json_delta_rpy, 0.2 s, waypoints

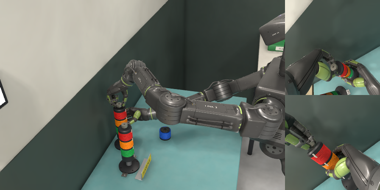R 664 218 937, 34 92 -20, 94 -34 0, 50, tips 15 15 124, 21 79 125, 4 80 126, -12 79 122, -28 88 110. L 664 220 1041, -1 1 -100, -97 -25 1, 18, tips 16 -30 124, 24 -62 125, 6 -62 125, -10 -40 62, -21 -40 56. Base. Camera -76 1110 1798, 48 -70 -53, -85 -53 -6

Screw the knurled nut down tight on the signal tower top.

{"right": {"position": {"x": 0.0, "y": -0.4, "z": -0.2}, "rotation": {"roll": 0.2, "pitch": 0.1, "yaw": 0.0}, "grip": 0.36, "thumb": {"thumb_x": 1.6, "thumb_y": 40.4, "thumb_z": -12.1}, "index": {"index_x": -0.8, "index_y": -21.7, "index_z": -5.0}, "middle": {"middle_x": 0.4, "middle_y": -13.8, "middle_z": -3.0}, "ring": {"ring_x": 0.4, "ring_y": -6.7, "ring_z": -0.8}, "little": {"little_x": 0.0, "little_y": 0.5, "little_z": -0.2}}, "left": {"position": {"x": 1.9, "y": -0.1, "z": -0.4}, "rotation": {"roll": -0.2, "pitch": -0.5, "yaw": -23.5}, "grip": 0.03, "thumb": {"thumb_x": 0.0, "thumb_y": -22.0, "thumb_z": -8.0}, "index": {"index_x": -2.0, "index_y": 11.0, "index_z": -4.0}, "middle": {"middle_x": 0.0, "middle_y": 9.0, "middle_z": -4.0}, "ring": {"ring_x": 0.0, "ring_y": 0.0, "ring_z": -3.0}, "little": {"little_x": 0.1, "little_y": 0.0, "little_z": -1.5}}}
